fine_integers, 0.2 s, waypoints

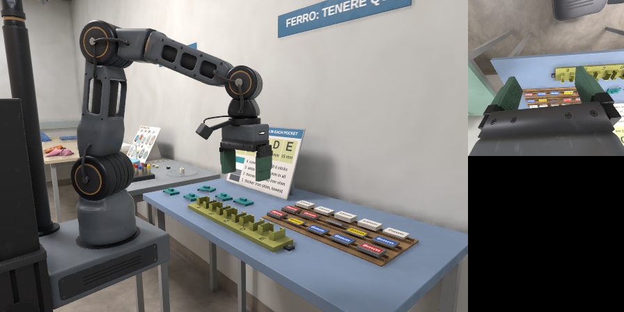R 247 -322 249, 0 0 -100, 0 100 0, 94. Base. Camera -230 -778 395, 69 71 -17, 71 -70 -2
24665,-32192,24901,2,-31408,0,9400,0,0,0

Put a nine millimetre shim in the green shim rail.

24631,-32191,24907,8,-31409,-5,9400,3227,-108,-612
